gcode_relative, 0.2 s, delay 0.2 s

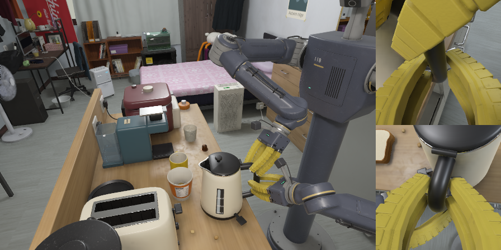R 548 129 165, 67 7 -74, -20 -94 -26, 21. L 526 133 93, 16 -87 -47, -98 -19 2, 18. Camera 975 605 723, -33 -79 -52, -91 41 -5

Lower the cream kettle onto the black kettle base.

T1 G91 G1 X0.6 Y-0.3 Z14.7 A0.0 B0.0 C0.0 S2.2
T2 G91 G1 X0.8 Y-1.2 Z15.3 A-0.2 B0.0 C0.0 S0.0
